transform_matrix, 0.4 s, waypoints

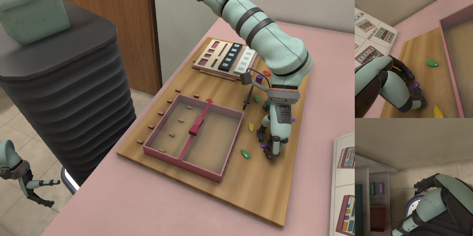R 136 -236 551, 67 57 -47, -5 -60 -80, 81, tips 13 -10 103, 18 89 104, 3 90 105. L 595 177 813, -13 -14 -98, -75 66 0, 10, tips 14 -24 90, 15 -56 91, 5 -37 62. Base. Camera 661 -176 1255, -47 48 -74, 74 68 -2
right matrix: 0.739 -0.051 0.672 0.136 -0.561 -0.598 0.572 -0.236 0.372 -0.800 -0.471 0.551; gripper: 0.081; thumb: 0.013 -0.010 0.103; index: 0.018 0.089 0.104; middle: 0.003 0.090 0.105
left matrix: -0.651 -0.748 -0.128 0.595 -0.735 0.664 -0.138 0.177 0.188 0.004 -0.982 0.813; gripper: 0.010; thumb: 0.014 -0.024 0.090; index: 0.015 -0.056 0.091; middle: 0.005 -0.037 0.062
base: 0.000 0.000 0.000

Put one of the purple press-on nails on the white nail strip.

right matrix: 0.739 -0.051 0.671 0.136 -0.561 -0.598 0.572 -0.236 0.372 -0.800 -0.471 0.551
left matrix: -0.652 -0.748 -0.128 0.595 -0.735 0.664 -0.138 0.177 0.188 0.004 -0.982 0.813; gripper: 0.001; thumb: 0.014 -0.029 0.090; index: 0.016 -0.048 0.091; middle: 0.005 -0.037 0.063
